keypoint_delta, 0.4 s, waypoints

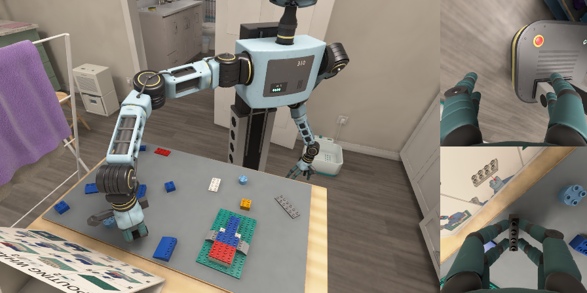R -226 623 378, 0 100 0, -51 0 86, 9, tips 18 -12 130, 19 13 131, -19 13 131, -19 -13 131. L 498 1030 1006, -16 98 -6, -92 -17 -35, 112, tips 19 66 131, 19 -66 131, -19 -66 131, -19 66 131. Base. Camera 1499, 2 62 78, 100 -3 0

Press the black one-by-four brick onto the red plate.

R624464484486500507513500496t500516492i500476487m500476487r500524487 L500500500i500500500m500500500r500500500 B500500500
